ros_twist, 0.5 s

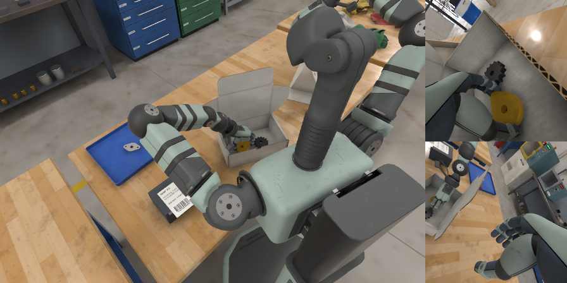R 438 -308 364, 0 0 -100, 50 86 0, 44, tips 12 12 105, 18 68 105, 3 68 105, -11 68 102. L 373 -30 16, 1 -1 -100, 3 100 -1, 57, tips 12 -5 104, 21 -73 105, 5 -77 105, -8 -36 47. Base. Camera -173 327 814, 60 -25 -76, -45 -89 -7

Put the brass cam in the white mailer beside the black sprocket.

right_twist: {linear: {x: 0.001, y: -0.001, z: -0.001}, angular: {x: 0.00, y: 0.00, z: 0.00}}
right_gripper: {position: 0.044}
right_thumb: {thumb_x: 0.000, thumb_y: 0.000, thumb_z: 0.000}
right_index: {index_x: 0.000, index_y: 0.000, index_z: 0.000}
right_middle: {middle_x: 0.000, middle_y: 0.000, middle_z: 0.000}
right_ring: {ring_x: 0.000, ring_y: 0.000, ring_z: 0.000}
left_twist: {linear: {x: 0.001, y: 0.000, z: 0.041}, angular: {x: 0.00, y: 0.00, z: 0.00}}
left_gripper: {position: 0.062}
left_thumb: {thumb_x: -0.003, thumb_y: 0.031, thumb_z: 0.001}
left_index: {index_x: 0.004, index_y: -0.016, index_z: 0.000}
left_middle: {middle_x: -0.002, middle_y: -0.019, middle_z: 0.000}
left_ring: {ring_x: 0.000, ring_y: 0.000, ring_z: 0.000}
cmd_vel: {linear: {x: 0.000, y: 0.000}, angular: {z: 0.000}}
